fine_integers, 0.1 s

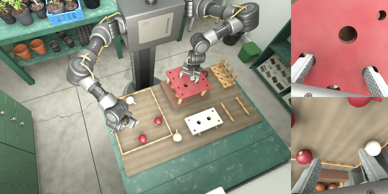R 533 -302 133, -32 39 -86, -78 -63 0, 68. L 426 108 163, 0 0 -100, -70 -71 0, 85. Base. Camera 910 -359 1068, -45 17 -88, 36 93 0
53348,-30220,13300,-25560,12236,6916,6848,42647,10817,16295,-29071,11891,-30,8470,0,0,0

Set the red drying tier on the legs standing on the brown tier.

53362,-30195,13301,-25562,12237,6919,6849,42655,10824,15276,-29010,11883,-50,7351,0,0,-1
